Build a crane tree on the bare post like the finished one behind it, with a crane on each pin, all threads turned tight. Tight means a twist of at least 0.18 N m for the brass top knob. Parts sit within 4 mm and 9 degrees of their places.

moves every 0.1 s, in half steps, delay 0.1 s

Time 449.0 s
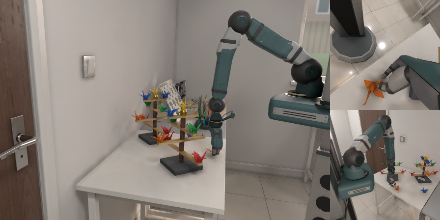C513 R560619535502580560498560420006t515532624i515562625m506543574e573473525

R500512510
hold
hold
hold
Rt500505500i500496500
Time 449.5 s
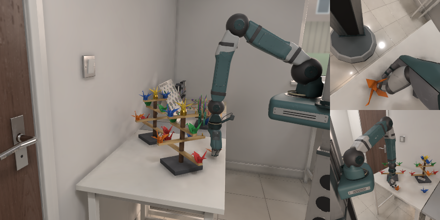C513 R561622537503580560495560420006t515532624i515562625m506543574e572476527

hold
Rt500505500i500496500
Rt500505500i501496500
Rt500504500i501496500
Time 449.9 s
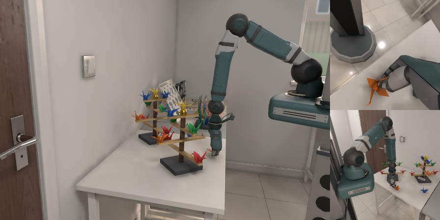C513 R561622537503580560496560420000t515537624i516558625m506543574e572476527

Rt500501500i500498500
Rt500503499i500497499m500500499
Rm500500497
R500486500t501505499i501496499
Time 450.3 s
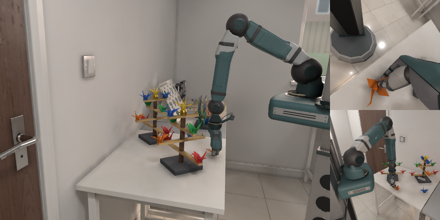C513 R561622537503580560496560420000t515538625i516557626m506543574e572475527

R500462500500504500500m500500497
R500440500500516500500
R500428502500532500500t500504499m500500498
R498426502500548500500
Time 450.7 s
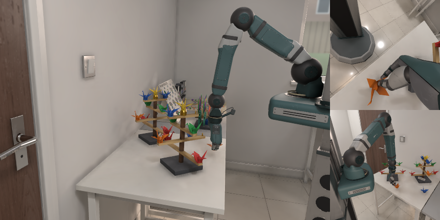C513 R561613537508580560489560421000t515539625i516557626m506543570e576469526

R495434503500560500500
R493444503500566500500
R491454502500568500500
R491460502500568500500
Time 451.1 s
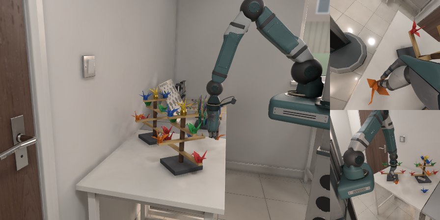C513 R561599537532580551457560433000t515539625i516557626m506544569e585459526

R489462502500568500500
R485466501500568500500
R484470500500568500500
R482472498500568500500
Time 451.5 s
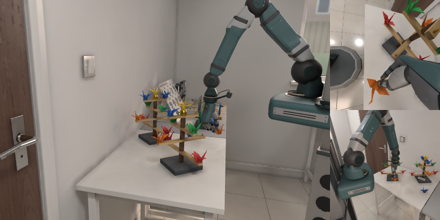C513 R559592537552580529430560461000t515539625i516557626m506543569e590455527

R480474498500566500500
R476476497500566500500
R475480494500568500500
R473480494500568500500
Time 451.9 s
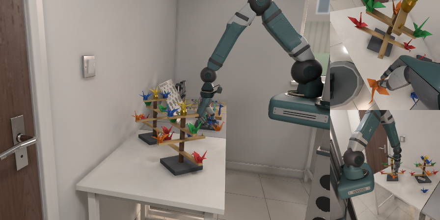C513 R555587535560580501420560499000t515539625i516557626m506543569e592453527

R473480494500568500500
R471482491500568500500
R471484491500568502500
R472486489500568502500
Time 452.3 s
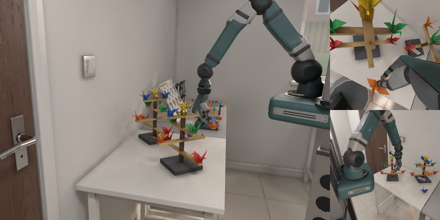C513 R548583532553580472429560537000t515539625i516556626m506543569e594452527

R472488489500566500500
R472492489500562500500
R476500490500558500500
R481508492500546502500
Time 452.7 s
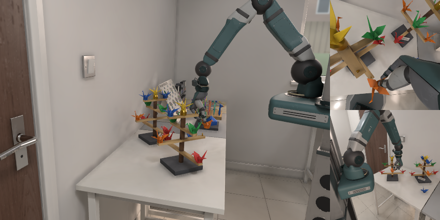C513 R542580529534580451453560565000t515539625i516556626m506543569e594452526

R489516493500530502500
R495516497500514500500t501504499i500496499
R498510500500506500500
hold
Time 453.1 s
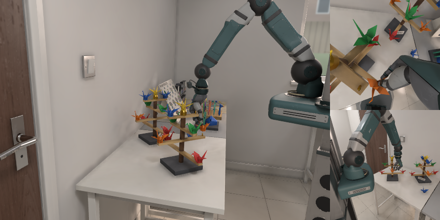C513 R539583528524580445466560573000t515539625i516556626m506543569e592453526

R500500500
hold
R500502500500498502500
R502508500501496504500
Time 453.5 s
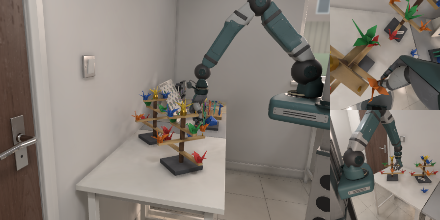C513 R539583528524580445466559573000t515539625i516556626m506543569e592453526

R502514500501496504500
R502516500
R500516500
R498516498
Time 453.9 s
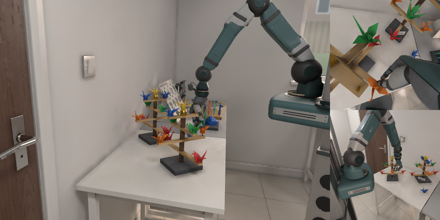C513 R539586528523581446463558573000t515539625i516556626m506543569e591454526

R498512498
hold
hold
hold
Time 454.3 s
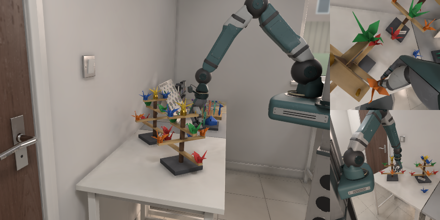C513 R539588528523581446463558573000t515539625i516556626m506543569e589455526

Rt500502499i500498499
Rt499500500i500499500
Rt500498500i500502500
Rt500496500i499504500
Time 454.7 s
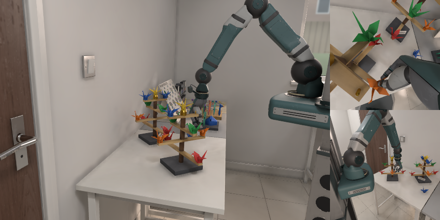C513 R539588528523581446463558573000t515538625i516557626m506543569e589455526

Rt500492500i499507500m500500501
Rt500494500i499505500m500500502
Rt500497500i500502500m500500502
Rm500500502
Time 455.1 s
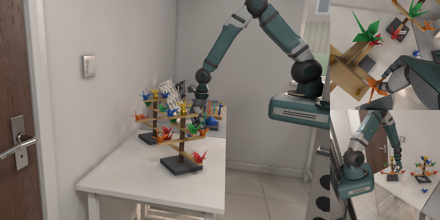C513 R539588528523581446463558573007t515531625i515562626m507543571e589455526

R500498502m500500502
Rm500500502
R499492506m500500502
R495480513500502500500
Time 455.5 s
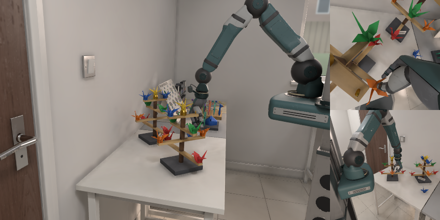C513 R539588528523581446463558573007t515531625i516562626m507543573e589455526

R494468525500508500500
R495462538500514500500
R499472557500526500500
R508492580498542500500
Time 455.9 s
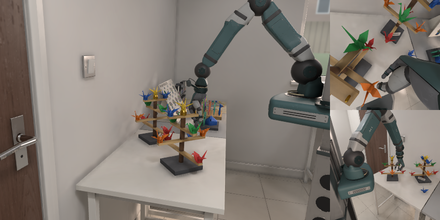C513 R538582534519581445469558575007t515531625i516562626m507543574e592453528

R517512596498552500500
R523526604498558500500
R523532604498560500500
R523536604498560500500
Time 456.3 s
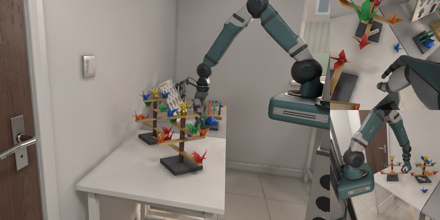C513 R541584554497581441500559581007t515531625i516562626m507543574e594454537

R523536604498558500500
R525536604498556500500
R525536604498556500500
R523538604498556500500
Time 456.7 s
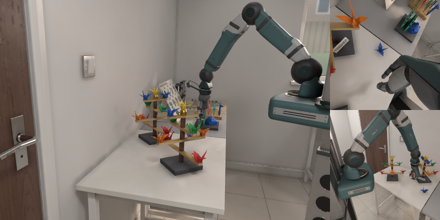C513 R545592576473580446533560573007t515531625i516562626m507543574e594460549

R523540606500558500500
R522540610500558500500
R520542603500552500500
R514546589500546500500
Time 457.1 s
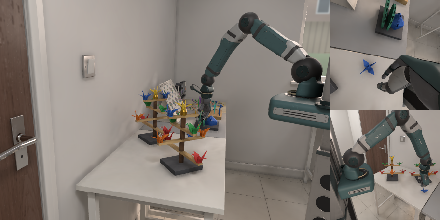C513 R549600599454580461560560553007t515531625i516562626m507543574e595469562

R508548565500534500500
R500544537500520500500
R497530514
R497514503
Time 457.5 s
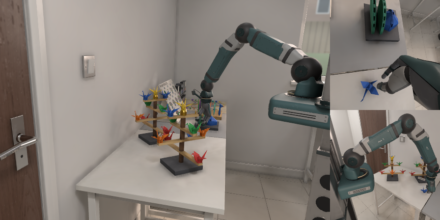C513 R550609611448580471570560539007t515531625i516562626m507543574e595479571

hold
hold
hold
R497508497
R495520497
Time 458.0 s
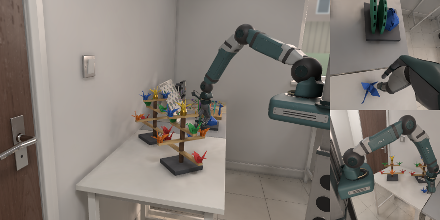C513 R549610611447580471570560539007t515531625i516562626m507543574e594481572

R491528494500498500500
R489532493
R488532491500496500500
R486530491
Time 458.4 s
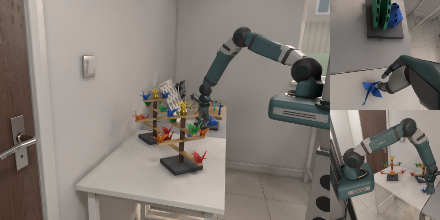C513 R548616610448580470569560539007t515531625i516562626m507543574e592485573

R483524492500496500500
R485520493
R491512496
hold
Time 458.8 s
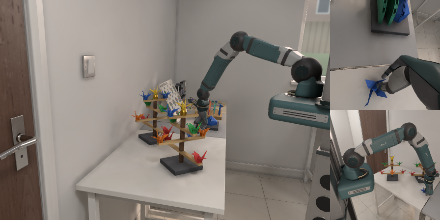C513 R545621608449580469569560541007t515531625i516562626m507543574e589490573

hold
hold
Rt500507500i500494500
hold
Rt500507499i501493499
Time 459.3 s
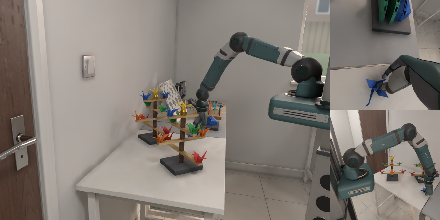C513 R544622608449580469568560541005t515532625i515561626m507543574e589490573

Rt500507499i501493499
R502486498t500503499i500497499
R503464495500498500500t501504499i501496499m500500498
R513440480500494500500m500500497
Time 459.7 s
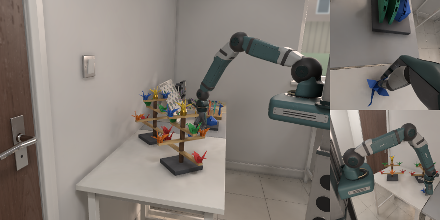C513 R544621608449580469569560541000t515538625i516556626m507543574e589490572

R528424459500490500500m500500497
R540420439500484500500m500500497
R551422421500478500500
R553428410500472500500
